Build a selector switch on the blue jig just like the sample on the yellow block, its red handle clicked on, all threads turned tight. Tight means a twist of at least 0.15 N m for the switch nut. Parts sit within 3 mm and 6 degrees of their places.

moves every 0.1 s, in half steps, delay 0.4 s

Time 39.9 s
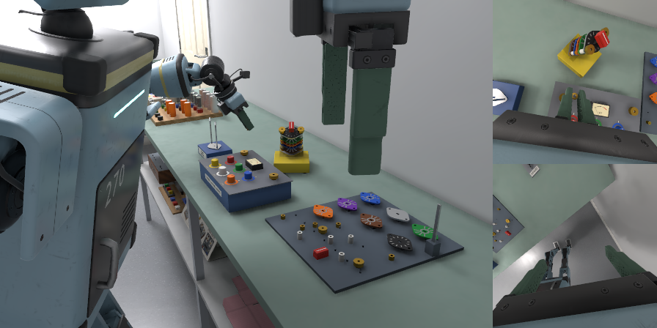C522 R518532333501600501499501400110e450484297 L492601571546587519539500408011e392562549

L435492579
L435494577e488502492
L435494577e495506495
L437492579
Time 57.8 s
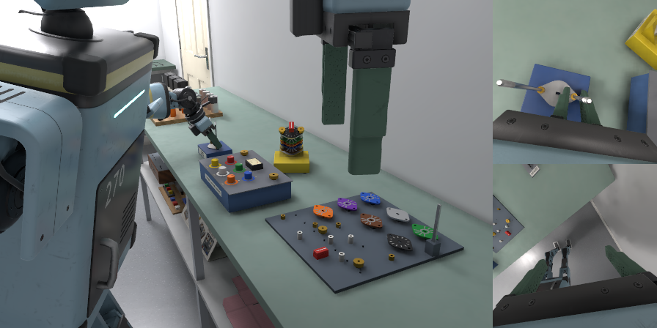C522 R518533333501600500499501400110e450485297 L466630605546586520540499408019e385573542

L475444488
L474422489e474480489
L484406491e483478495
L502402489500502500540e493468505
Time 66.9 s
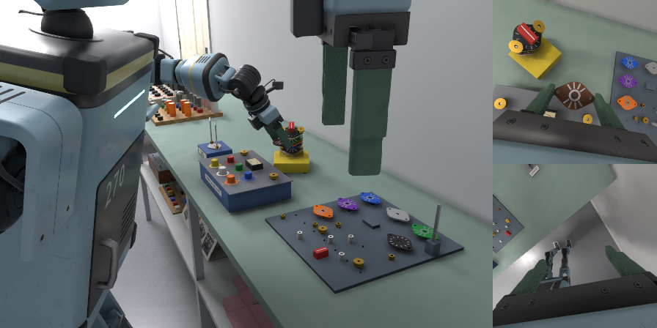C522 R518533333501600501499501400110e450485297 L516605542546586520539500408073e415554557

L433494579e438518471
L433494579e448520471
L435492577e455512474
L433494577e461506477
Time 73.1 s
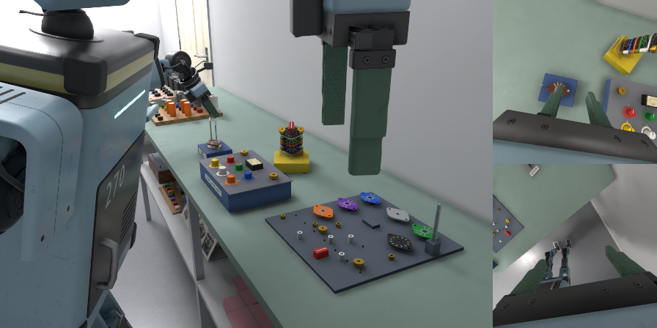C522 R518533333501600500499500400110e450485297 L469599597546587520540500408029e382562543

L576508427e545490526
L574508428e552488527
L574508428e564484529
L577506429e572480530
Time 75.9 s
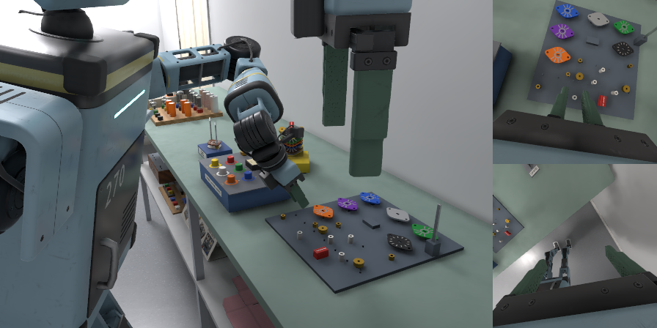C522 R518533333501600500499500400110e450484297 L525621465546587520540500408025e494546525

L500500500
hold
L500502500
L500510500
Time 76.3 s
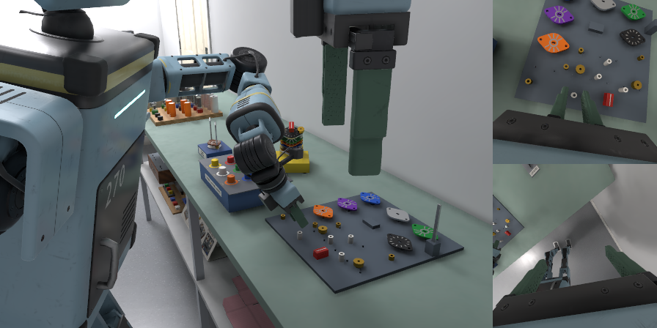C522 R518533333501600500499500400110e450485297 L524629464546587520540500408025e495549524

L500520500
L502528500
L502534498
L502530498
L500522498
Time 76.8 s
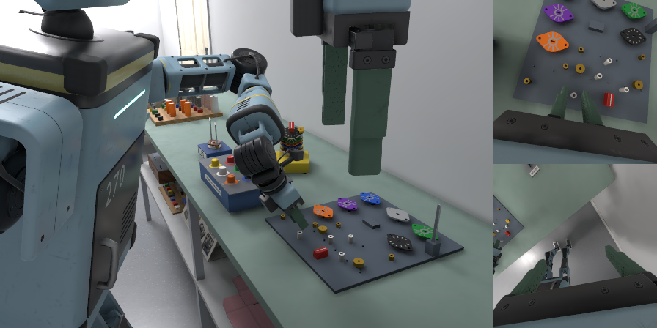C522 R518533333501600500499500400110e450485297 L524631464546587520540500408025e495551523

L500510500
hold
hold
L500500500500502500483
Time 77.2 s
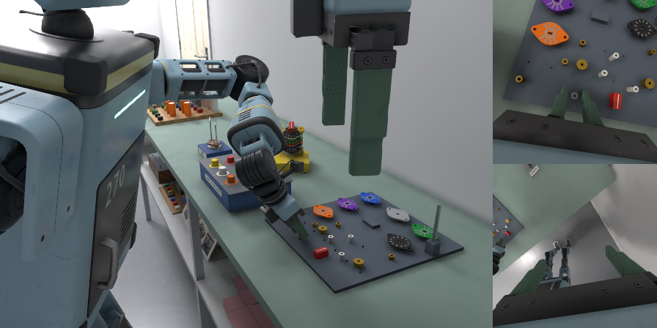C522 R518533333501600500499500400110e450485297 L525637464546587520540500408025e496555522

hold
hold
hold
L500494500
L500484500e502484502
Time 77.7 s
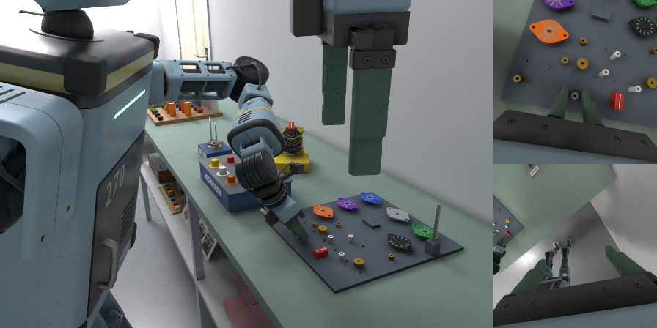C522 R518533333501600500499500400110e450485297 L525638464546587520539500408012e495555522

L500472500
L500462500
L500462500
L500472500
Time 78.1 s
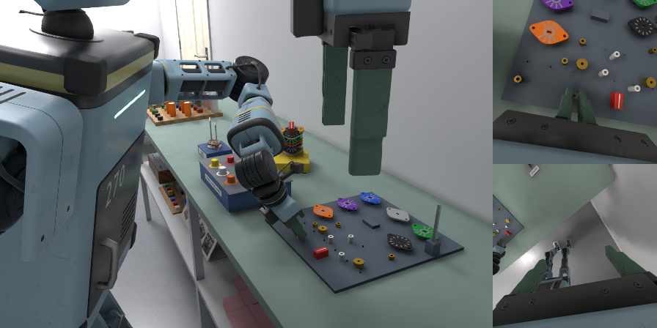C522 R518533333501600500499500400110e450485297 L525636464546587519539500408011e496554522

L500484500
L500492500
hold
hold
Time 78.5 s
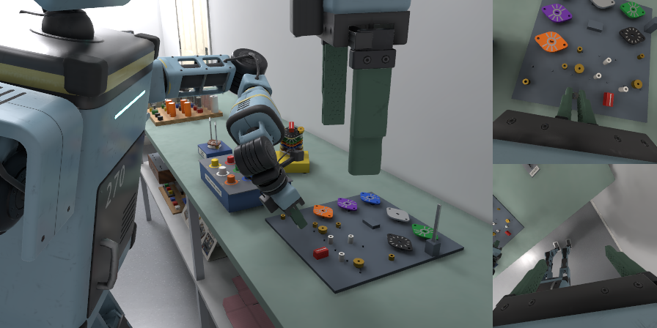C522 R518533333501600500499500400110e450485297 L525628464546587519539500408011e495550524

L500484502
L501462504e493474507
L503440516e484458521
L504430532e468454538
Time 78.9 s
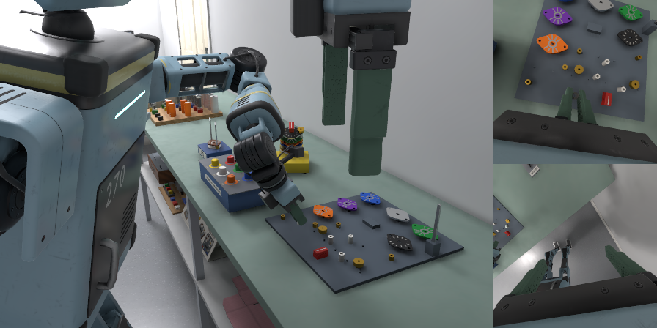C522 R518533333501600500499500400110e450485297 L525627464546587520539500408011e495549524

L507440562e444464559
L514454587e422476573
L514476601e412492575
L515492605e411504567
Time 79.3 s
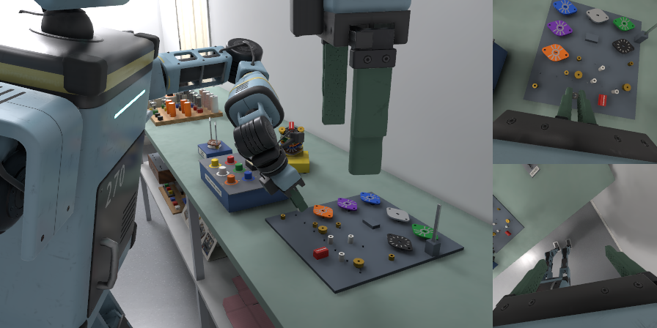C522 R518533333500600501499501400110e450485297 L525616468546587519539500408011e491541529

L515494607e409510557
L515490607e407510549
L509492606e410516541
L503494607e414516532
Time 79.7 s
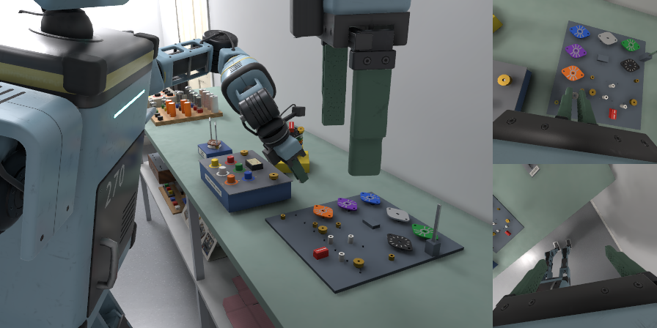C522 R518533333500600500499500400110e450485297 L528609489546587519539500408011e472539545

L495496607500498500500
L488492604
L478490602
L468492601
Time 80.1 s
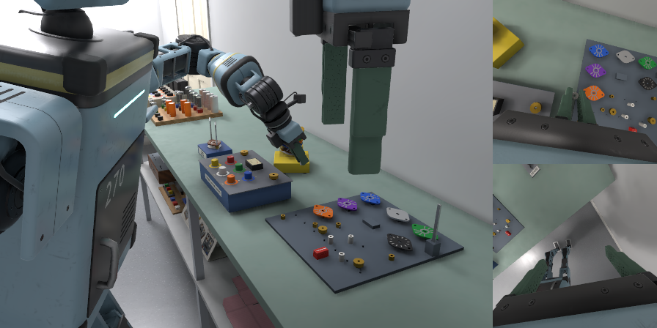C522 R518533333501600501499501400110e450485297 L531608513546587520539500408011e452542555

L459492599
L450492594
L443492590e409532494
L438492582e412538487
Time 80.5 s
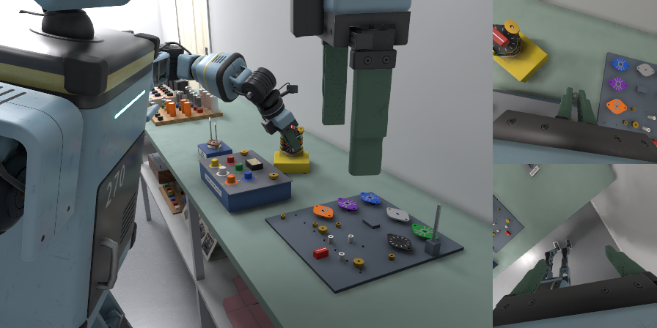C522 R518533333501600501499501400110e450485297 L526606536546587520540500408011e433548558

L431492580e419532480
L429492578e423524477
L425496579500500500500
L427492578
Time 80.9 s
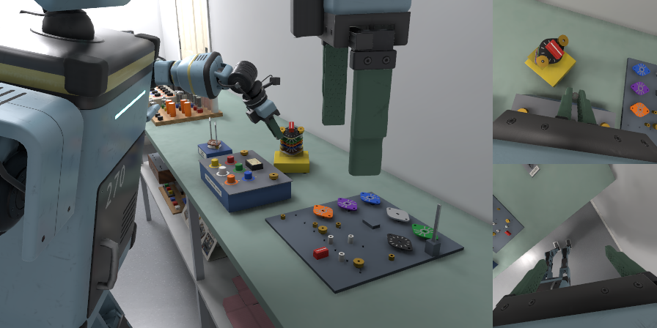C522 R518533333500600501499501400110e450485297 L514604556546587520540500408011e413555557

L429492578e445512475
L428494576e453514476
L426494576e462512479
L427494578e468508481
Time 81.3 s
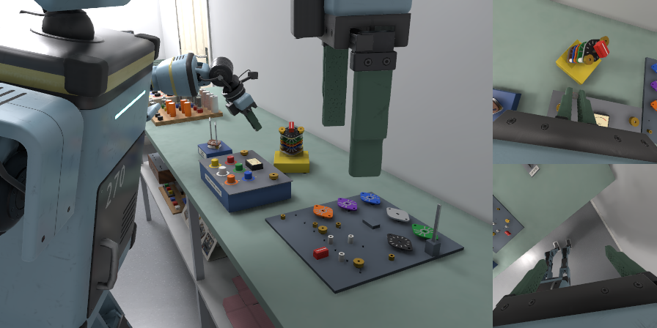C522 R518533333501600501499501400110e450485297 L498602574546587520540500408011e397559552

L429492578e477504486
L427492578e484506489
L427492578
L428494576
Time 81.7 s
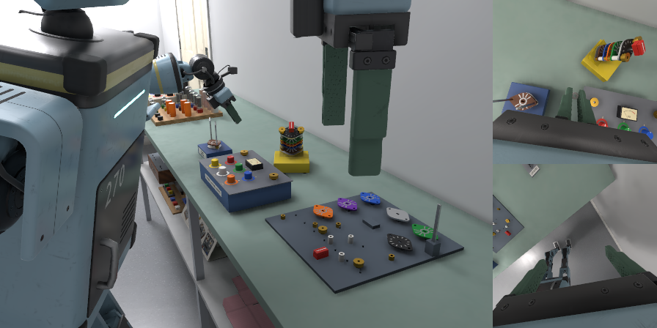C522 R518532333501600501499501400110e450484297 L482601591546587520540500408011e388562547

L434498571
L442504561e507506503
L464516539e506510501
L487524517
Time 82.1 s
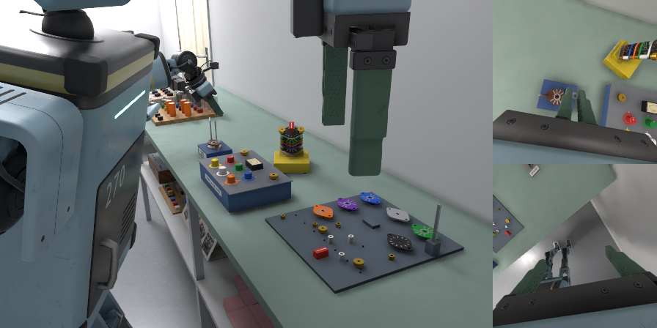C522 R518533333501600501499501400110e450485297 L466599608546587519540499408011e385562545

L497518505
hold
hold
hold
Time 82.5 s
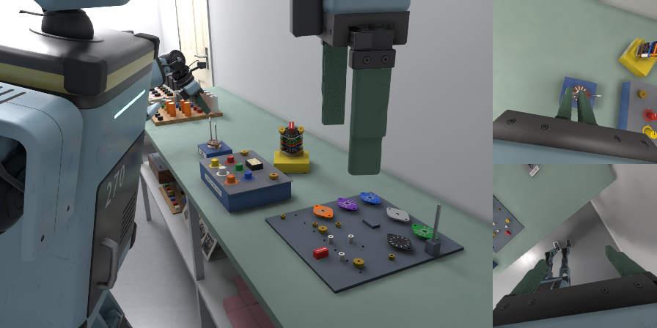C522 R518533333501600500499500400110e450485297 L457602618546587519540500408011e386563546

hold
L502500500
L504502501
L509502503
L511502502
L511502502
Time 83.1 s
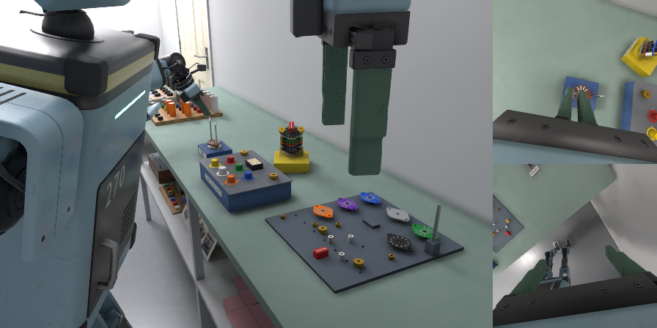C522 R518533333501600500499500400110e450485297 L457603618546587520540500408011e386563546

L507506503
L504508501
L502508500
L500508500
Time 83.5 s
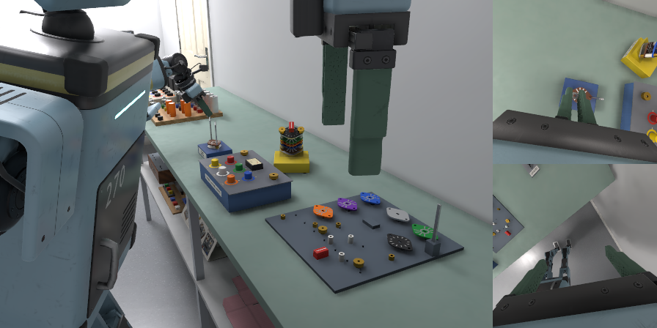C522 R518533333501600500499500400110e450485297 L459603618546587520540500408011e388563547

hold
hold
L500502500
hold
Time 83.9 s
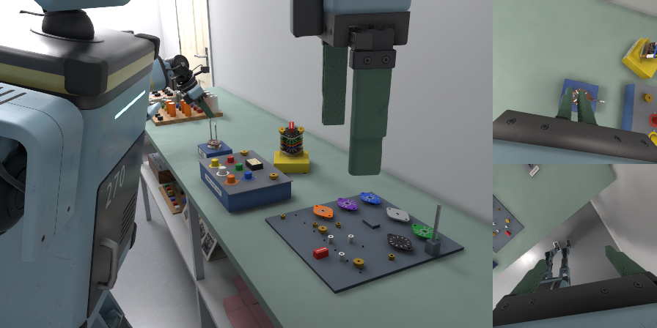C522 R518533333501600500499500400110e450485297 L460605618546587520540500408011e388563547

L500502500
L500514500
L500530500
L500550500e503524495
L500566500
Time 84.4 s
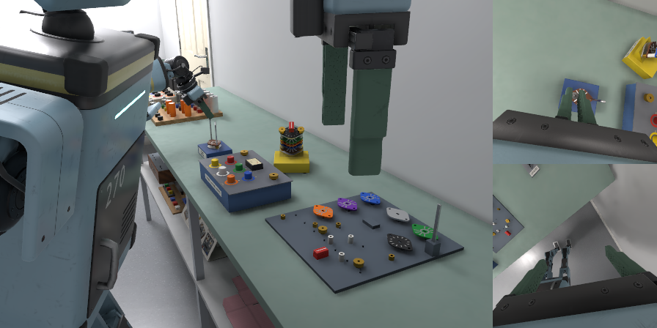C522 R518533333501600500499500400110e450485297 L460606618546587520540500408011e388563547

L500564500
L500554500
L500538500
L500524500500500500509
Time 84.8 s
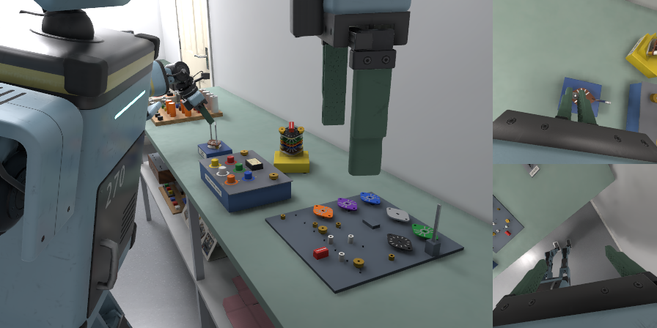C522 R518533333501600500499501400110e450485297 L460614618546587520540500408011e389567546

L500512500
hold
L500500500
hold
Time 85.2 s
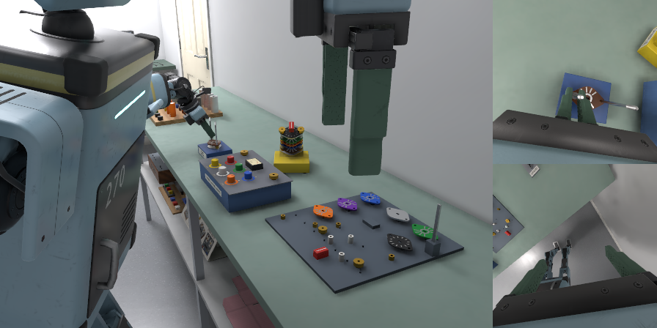C522 R518533333501600500499500400110e450485297 L460625618546587520540500408011e390569546

hold
L491486496
L482468491e479500487
L475446488
L475426488
L488410488
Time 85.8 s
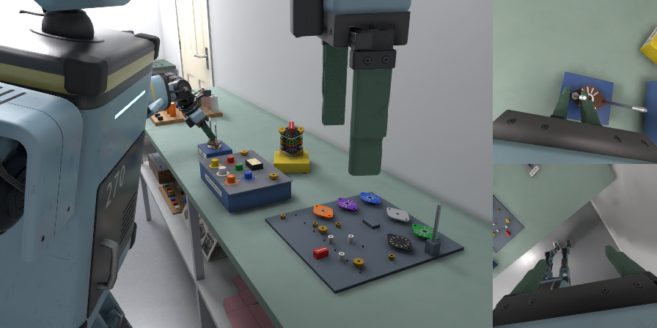C522 R518533333501600500499500400110e450485297 L459626618546587520540500408020e389569545

L505406485500500500505e488470500
L534432463500498500500e494482501
L558466439e496494499
L568490427500496500500
